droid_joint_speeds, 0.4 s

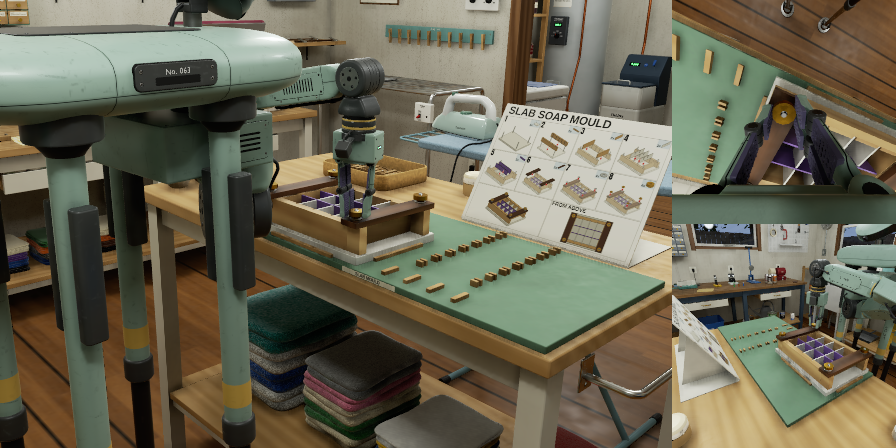R joints -61 105 54 137 53 101 78, 479 -57 963, 0 0 -100, -31 95 0, 27. Torso joints 585. Base. Camera -531 -917 1354, 71 64 -31, 67 -74 1

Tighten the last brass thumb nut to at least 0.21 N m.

[0.01, -0.02, -0.02, 0.01, 0.00, 0.02, 2.17, 1.00, -0.002, 0.000, 0.000, 0.000]
